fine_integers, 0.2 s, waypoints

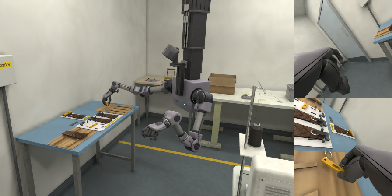R 481 -751 47, 0 0 -100, 100 2 0, 11, tips 14 32 125, 21 58 126, 5 58 125, -11 40 59, -27 38 55. L 548 301 132, 47 0 -88, -88 0 -47, 23, tips 15 -20 108, 23 -72 109, 5 -44 74, -11 -40 66, -27 -37 60. Base. Camera 1144 1433 773, -44 -85 -28, -89 46 1
48067,-75130,4725,21953,22427,46,1052,1446,3231,12458,2136,5775,12587,500,5791,12476,-1145,4007,5910,-2715,3768,5484,54848,30112,13174,-19490,19472,-4876,2300,1519,-1996,10811,2320,-7212,10939,500,-4379,7403,-1128,-3984,6612,-2700,-3744,5971,0,0,0

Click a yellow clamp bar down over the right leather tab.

49188,-73600,6425,23002,21347,44,0,1701,5466,11677,2039,4592,12158,500,4883,12021,-1143,4107,5686,-2714,3870,5326,54838,30171,13139,-19490,19472,-4872,2316,1490,-2010,10838,2323,-7216,10935,500,-4380,7414,-1156,-3981,6554,-2721,-3734,5972,10,8,1
